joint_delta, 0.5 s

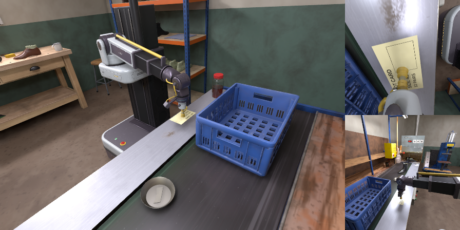R joints -81 81 105 80 0 -81 81, 150 650 46, 0 0 -100, 0 -100 0, 0. Torso joints 502. Camera 761 1138 562, -62 -57 -54, -64 77 -7

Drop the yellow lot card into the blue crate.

R500529498498500471500500
